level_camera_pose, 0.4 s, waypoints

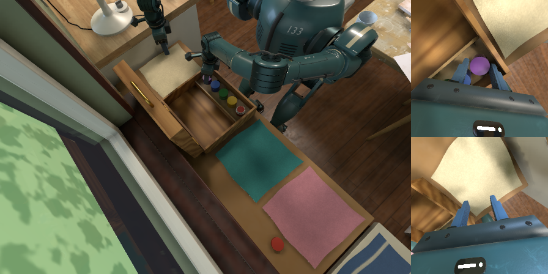R -243 673 673, 0 100 1, -18 -1 98, 47. L -71 771 577, -17 99 3, 19 1 98, 47. Base. Camera 829, -10 93 34, 99 10 0
R439668418500600501482499598047 L482693394483599503519501598047 B500500500

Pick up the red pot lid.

L482683394
